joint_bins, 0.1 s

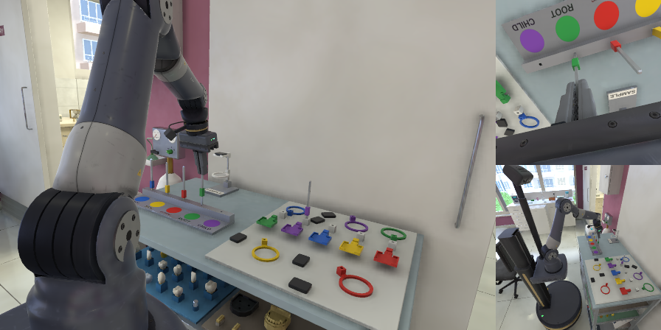R joints -27 34 77 -6 59 30, 532 224 147, 20 0 -98, -1 100 0, 4. Torso joints 492. Base. Camera -121 -366 383, 81 53 -24, 55 -83 4

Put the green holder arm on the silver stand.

128 130 129 128 125 128 0 128 128 128 128
